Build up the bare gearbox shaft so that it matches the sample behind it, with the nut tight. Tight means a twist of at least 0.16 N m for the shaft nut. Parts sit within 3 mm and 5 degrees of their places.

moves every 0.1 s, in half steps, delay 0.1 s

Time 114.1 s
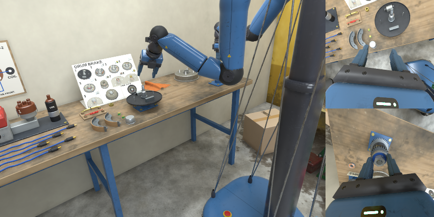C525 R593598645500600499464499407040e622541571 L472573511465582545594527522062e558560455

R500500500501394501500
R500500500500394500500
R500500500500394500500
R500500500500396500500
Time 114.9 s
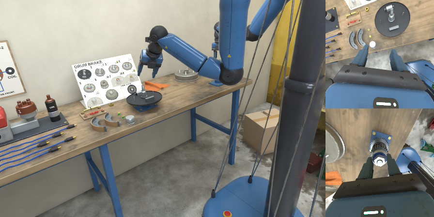C525 R593598645500600499589499455040e622541571 L472573511465582545594527522062e558560455

hold
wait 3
R501498499
hold
hold
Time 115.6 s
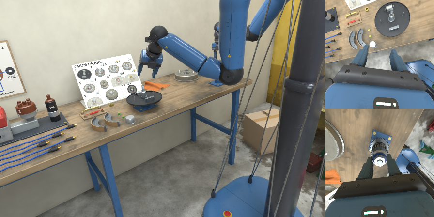C525 R593598645500600499589499455040e622541571 L472573511465582545594527522062e558560455

hold
R500500500501500501460
hold
hold
hold
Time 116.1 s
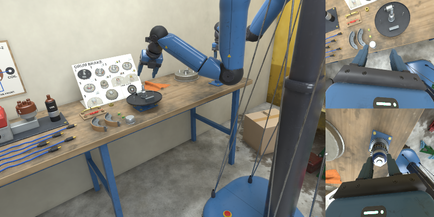C525 R593598645500600500589500455040e622542571 L472573511465582545594527522062e558560455

hold
hold
R501498499499524499500
R501498499499566499500
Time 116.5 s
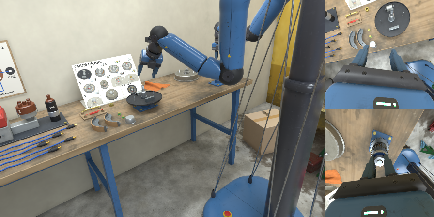C525 R593598645500600500589500455026e622542571 L472573511465582545594527522062e558560455

R501498499500594500500
R501500499499604499500
R501498499499606499500
R501500499500606500500
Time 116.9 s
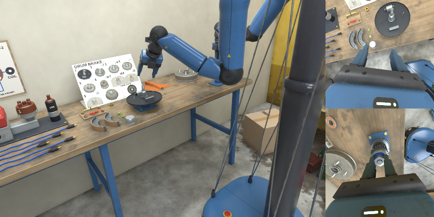C525 R593598645500600500546500411026e622541571 L472573511465582545594527522062e558560455

R501500499499604499500
R501498499499604499500
R501500496500606500500
R501500496499606499500
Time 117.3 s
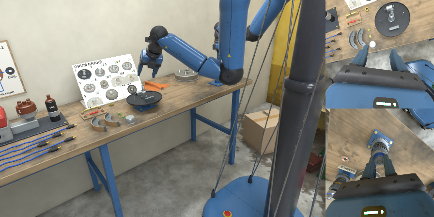C525 R593598645500600500468500405026e622541571 L472573511465582545594527522062e558560455

R501500496497606500500
R501500496499604501500
R501500496497604500500
R501500496497606500500
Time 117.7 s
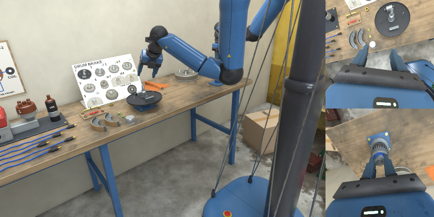C525 R593598645500600500409500458026e622542571 L472573511465582545594527522062e558560455

R501500496499606501500
R501500496499604501500
R500500497499606501500
R500500497499606501500
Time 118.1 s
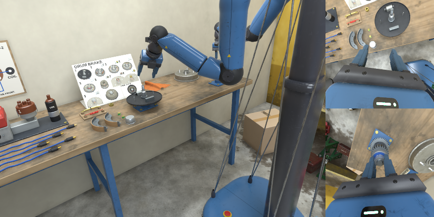C525 R593598645500600500407500536026e622542571 L472573511465582545594527522062e558560455

R500500497499604501500
R500500497499604501500
R500500497500606500500
R500500497500606500500
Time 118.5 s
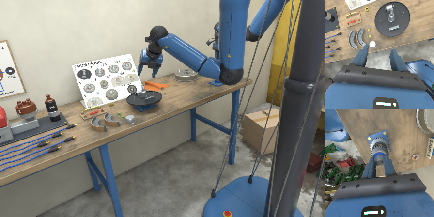C525 R593598645500600500461500592026e622542571 L472573511465582545594527522062e558560455

R500500497499606501500
R500500497500606500500
R500500497500604500500
R499500499500604500500
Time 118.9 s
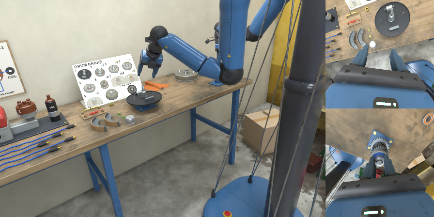C525 R593598645500600500540500591026e622542571 L472573511465582545594527522062e558560455

R499500499500582500500
R499498499500538500500
R499498499500510500500
hold
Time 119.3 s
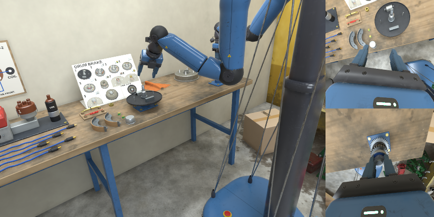C525 R593598645500600500583500555026e622541571 L472573511465582545594527522062e558560455

hold
R501498499500498500514
hold
R499498499500500500500
hold
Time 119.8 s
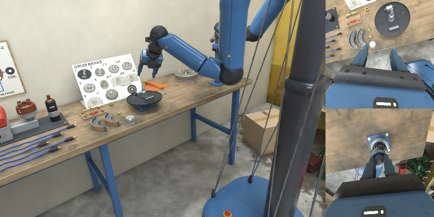C525 R593598645500600500583500555026e622542571 L472573511465582545594527522062e558560455

hold
hold
R500500500500478500500
R501500501500436500500
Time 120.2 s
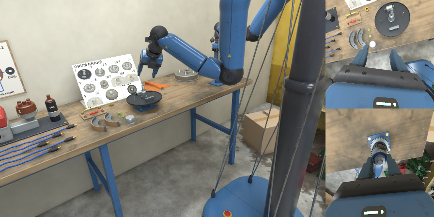C525 R593598645500600500583500555040e622542571 L472573511465582545594527522062e558560455

R501500501500408500500
R500500500500402500500
R501500499500402500500
R501498499500400500500
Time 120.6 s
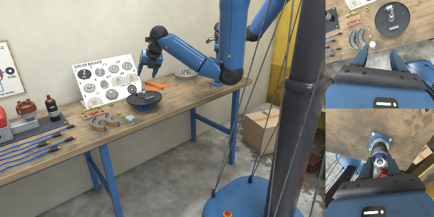C525 R593598645500600500538500593040e622542571 L472573511465582545594527522062e558560455

R500498500499400501500
R500500500499400501500
R500500500500402500500
R500500500501402501500
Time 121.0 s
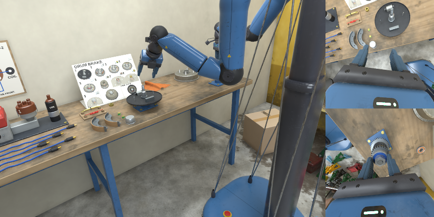C525 R593598645500600500463500593040e622541571 L472573511465582545594527522062e558560455

R500498500500400500500
R501498499500400500500
R499500499500400500500
R500500500500400500500
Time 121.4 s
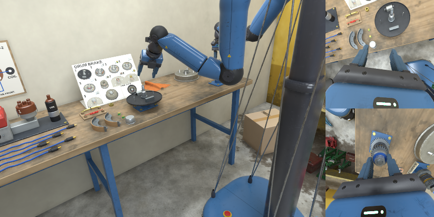C525 R593598645500600500409500542040e622542571 L472573511465582545594527522062e558560455

R500500500500402500500
R500500500500402500500
R500500500500400500500
R500498500500400500500
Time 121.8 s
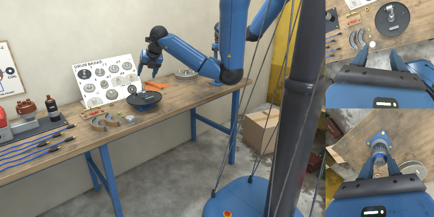C525 R593598645500600500405500468040e622542571 L472573511465582545594527522062e558560455

R501498499500400500500
R500498500500402500500
R500500500500402500500
R500500500500400500500
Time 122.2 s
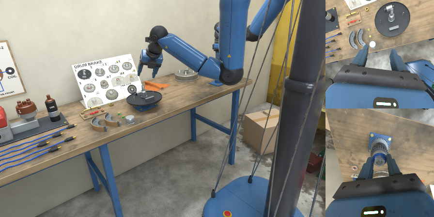C525 R593598645500600499454499411040e622541571 L472573511465582545594527522062e558560455

R501500499500422500500
R500500500500464500500
hold
R500498500
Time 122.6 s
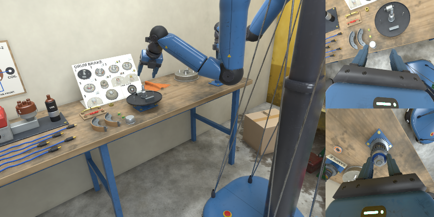C525 R593598645500600499506499400040e622541571 L472573511465582545594527522062e558560455

hold
R501500499500500500460
hold
hold
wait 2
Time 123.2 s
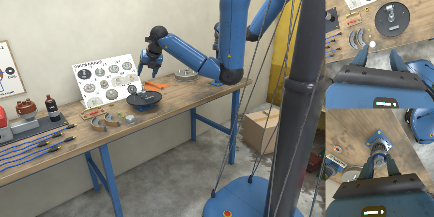C525 R593598645500600499506499400030e622541571 L472573511465582545594527522062e558560455

hold
R500500497500522500500
R500500497500562500500
R500500497500590500500
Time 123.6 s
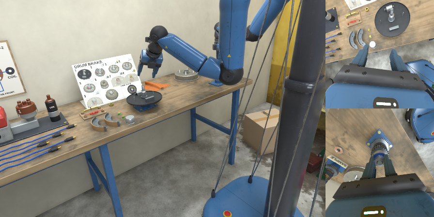C525 R593598645500600500500500400026e622542571 L472573511465582545594527522062e558560455

R500500497500598500500
R500500497500598500500
R499500499500598500500
R499500499500598500500
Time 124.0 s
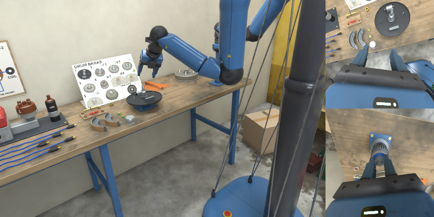C525 R593598645500600500434500425026e622542571 L472573511465582545594527522062e558560455

R500500497500596500500
R500500497500598500500
R500500497500598500500
R500500497500598500500
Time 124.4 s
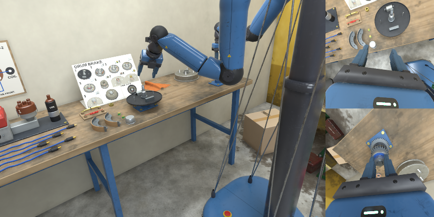C525 R593598645500600500401500490026e622542571 L472573511465582545594527522062e558560455

R501500499500598500500
R501500499500598500500
R501500499500596500500
R501500499500598500500
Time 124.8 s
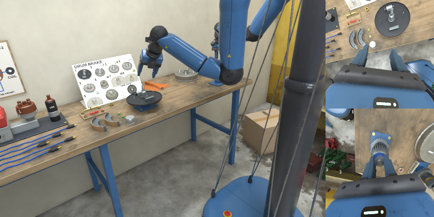C525 R593598645500600500420500560026e622542571 L472573511465582545594527522062e558560455

R501500499500598500500
R501500499500598500500
R501500499500598500500
R501500499500586500500
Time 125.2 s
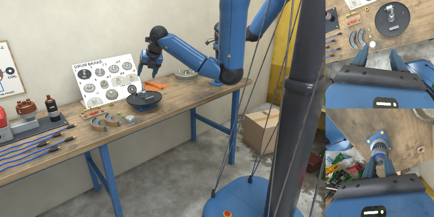C525 R593598645500600500482500598026e622542571 L472573511465582545594527522062e558560455

R500500497500566500500
R500500497500548500500
R501500496500534500500
R503500497500524500500
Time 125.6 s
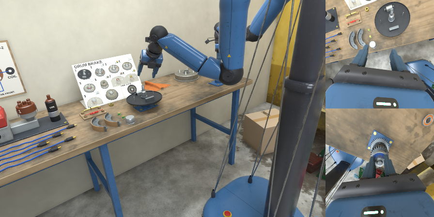C525 R593598645500600500533500594026e622542571 L472573511465582545594527522062e558560455

hold
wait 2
R500500497500506500524
hold
hold
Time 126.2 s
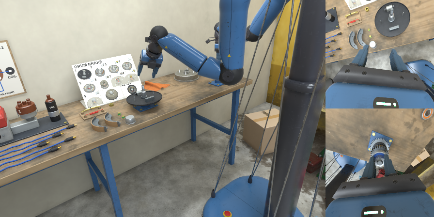C525 R593598645500600500541500591026e622542571 L472573511465582545594527522062e558560455

hold
hold
hold
R501492501
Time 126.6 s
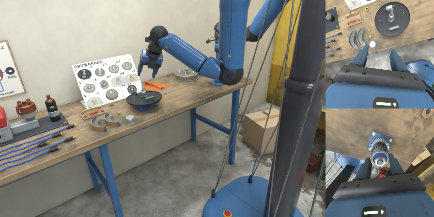C525 R593598645500600500543500590050e622542570 L472573511465582545594527522062e558560455

R501480501
R503462494501500501520
R507442485506500503500
R515442466513500504500
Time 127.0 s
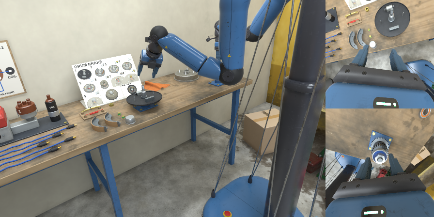C525 R593594645499600501543499590050e623542570 L472573511465582545594527522062e558560455

R522454442521500507500
R528466425527500510500
R532472421529500513500
R532478424529500513500
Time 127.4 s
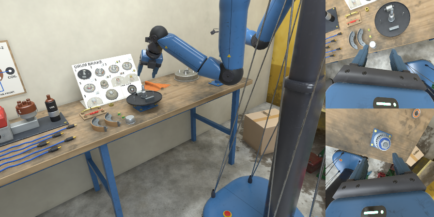C525 R597583634494599516544488589070e629552554 L472573511465582545594527522062e558560455

R529480430527500510500
R522484442522500509500
R515488461514500506500
R509494478508500503500
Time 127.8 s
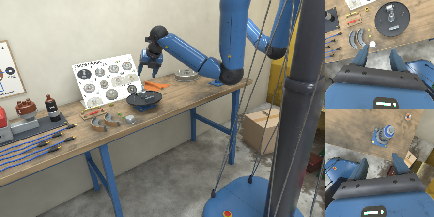C525 R603578618486592536545474585070e638559531 L472573511465582545594527522062e558560455

hold
hold
R500500500
hold
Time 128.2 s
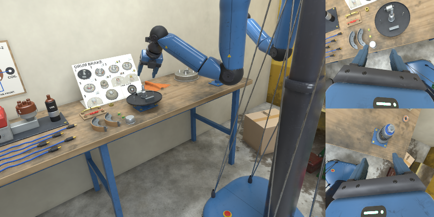C525 R604577616484591540546471584070e640560526 L472573511465582545594527522062e558560455

hold
hold
hold
hold
